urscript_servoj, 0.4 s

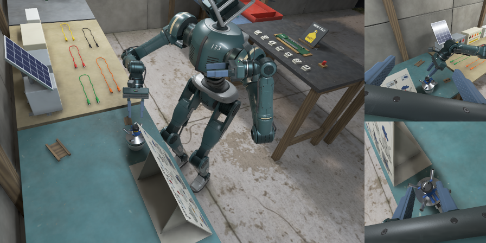R joints 56 26 -52 103 -125 76 9, 532 -15 186, 42 49 -76, 77 -64 1, 41. L joints 42 43 21 140 -86 87 -5, 351 198 466, 64 -74 -21, -76 -56 -33, 110. Torso joints 401. Base. Camera 1056 637 983, -57 -43 -70, -68 72 12
servoj([0.9735, 0.4463, -0.9027, 1.7966, -2.1808, 1.3198, 0.1577]) # right
rq_move(160) # right
servoj([0.7341, 0.7451, 0.3620, 2.4406, -1.5085, 1.5253, -0.0911]) # left
rq_move(0) # left
set_torso([0.401])
set_base([0.000, 0.000, 0.0000])

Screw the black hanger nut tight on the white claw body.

servoj([0.9891, 0.4667, -0.8843, 1.8284, -2.1526, 1.3510, 0.1673]) # right
set_base([0.000, 0.000, 0.0001])
